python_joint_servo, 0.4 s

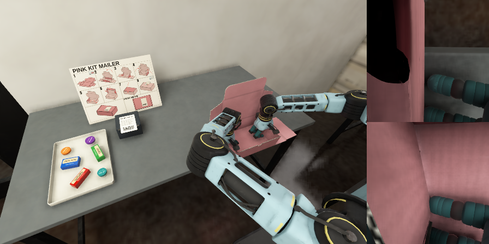R joints 79 21 -96 77 -103 87 147, 516 -115 -6, 0 -17 -99, -1 99 -17, 0, tips 19 -5 108, 19 7 107, -19 5 106, -19 -8 108. L joints 92 28 -112 84 -87 68 146, 512 123 -7, 1 -1 -100, -1 100 -1, 10, tips 19 7 106, 19 -19 106, -19 -19 107, -19 2 106. Torso joints 638. Base. Camera 105 499 701, 65 -27 -70, -39 -92 0
right.servo_j([1.386, 0.375, -1.669, 1.345, -1.795, 1.519, 2.568])
right.gripper.move(0.000)
right.move_thumb(0.019, -0.005, 0.108)
right.move_index(0.019, 0.007, 0.107)
right.move_middle(-0.019, 0.005, 0.106)
right.move_ring(-0.019, -0.008, 0.108)
left.servo_j([1.598, 0.489, -1.961, 1.471, -1.510, 1.189, 2.545])
left.gripper.move(0.010)
left.move_thumb(0.019, 0.007, 0.106)
left.move_index(0.019, -0.019, 0.106)
left.move_middle(-0.019, -0.019, 0.107)
left.move_ring(-0.019, 0.002, 0.106)
torso.move(0.638)
base.move(0.000, 0.000, 0.000)

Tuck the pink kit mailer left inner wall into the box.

right.servo_j([1.387, 0.375, -1.668, 1.343, -1.793, 1.520, 2.567])
right.move_thumb(0.019, 0.005, 0.100)
right.move_index(0.019, -0.007, 0.095)
right.move_middle(-0.019, -0.007, 0.098)
right.move_ring(-0.019, 0.007, 0.095)
left.servo_j([1.599, 0.488, -1.960, 1.470, -1.510, 1.192, 2.546])
left.gripper.move(0.008)
left.move_thumb(0.019, 0.008, 0.107)
left.move_index(0.019, -0.017, 0.106)
left.move_middle(-0.019, -0.016, 0.106)
left.move_ring(-0.019, -0.003, 0.104)
